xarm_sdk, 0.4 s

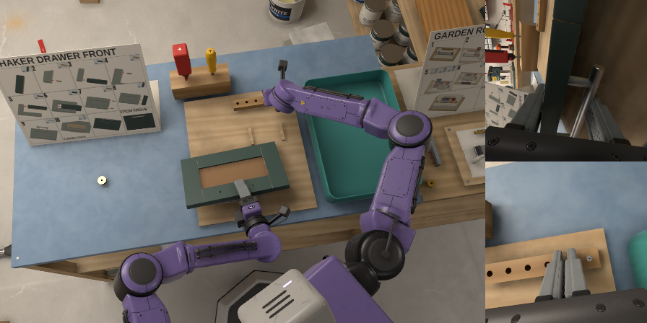R 597 -453 910, 44 -25 -87, -49 -87 0, 6. L 415 -168 917, 85 -29 -44, -40 20 -90, 55. Base. Camera 163 23 2066, 26 -21 -94, -63 -78 0
right.set_servo_cartesian([597.3, -453.4, 910.0, 179.9, -30.1, -29.3])
right.set_gripper_position(59)
left.set_servo_cartesian([415.5, -168.4, 916.5, -116.1, 3.2, -110.2])
left.set_gripper_position(497)
base.move(0.0, 0.0, 0.0)

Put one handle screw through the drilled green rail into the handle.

right.set_servo_cartesian([597.2, -453.9, 929.8, 179.9, -30.0, -29.3])
right.set_gripper_position(0)
left.set_servo_cartesian([415.2, -168.3, 917.2, -116.3, 3.3, -110.3])
left.set_gripper_position(138)
base.move(0.1, 0.0, 0.0)
